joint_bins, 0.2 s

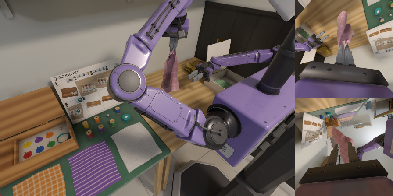R joints 96 69 71 121 7 -46 -87, 415 -64 215, -4 98 -17, -100 -4 0, 26. L joints 135 45 94 103 -14 -123 70, 405 120 449, 24 -20 -95, 63 77 0, 3. Torso joints 691. Base. Camera -65 541 717, 64 -38 -67, -53 -85 -2

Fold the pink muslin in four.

128 128 128 128 128 128 128 71 128 128 128 128 128 128 128 10 128 128 128 128
